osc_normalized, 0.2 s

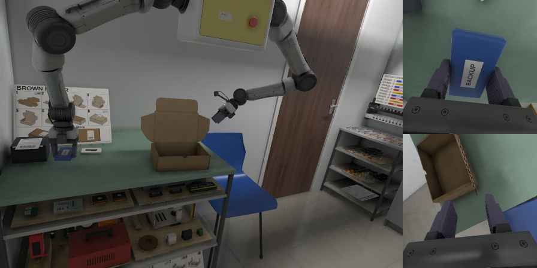R 194 -142 1021, 2 69 -72, 93 -28 -24, 46. L 148 551 887, 0 0 -100, -12 -99 0, 57. Base. Camera -872 464 1332, 85 -42 -31, -40 -91 13

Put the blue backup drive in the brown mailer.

[0.000, 0.000, 0.000, 0.000, 0.000, 0.000, 0.00, -0.013, -0.174, 0.221, -0.008, -0.005, 0.015, -0.01, 0.000, 0.000, 0.000]
